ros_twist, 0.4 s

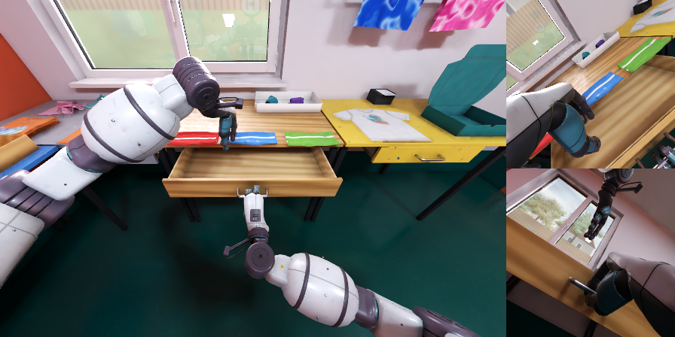R 701 4 678, 85 0 -52, 52 0 85, 0, tips 22 52 151, 30 65 153, 6 63 152. L 793 91 882, -1 1 -100, -99 17 1, 40, tips 22 -28 153, 30 -88 155, 6 -88 154. Base. Head 0 42. Camera 267 0 1220, 74 0 -67, 0 -100 0

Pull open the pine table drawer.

right_twist: {linear: {x: -0.025, y: 0.001, z: 0.000}, angular: {x: 0.00, y: 0.00, z: 0.00}}
right_gripper: {position: 0.000}
right_thumb: {thumb_x: 0.000, thumb_y: 0.000, thumb_z: 0.000}
right_index: {index_x: 0.000, index_y: 0.000, index_z: 0.000}
right_middle: {middle_x: 0.000, middle_y: 0.000, middle_z: 0.000}
left_twist: {linear: {x: 0.000, y: 0.000, z: 0.000}, angular: {x: 0.00, y: 0.00, z: 0.00}}
left_gripper: {position: 0.040}
left_thumb: {thumb_x: 0.000, thumb_y: 0.000, thumb_z: 0.000}
left_index: {index_x: 0.000, index_y: 0.000, index_z: 0.000}
left_middle: {middle_x: 0.000, middle_y: 0.000, middle_z: 0.000}
cmd_vel: {linear: {x: 0.000, y: 0.000}, angular: {z: 0.000}}
head: {pan: 0.00, tilt: 0.00}
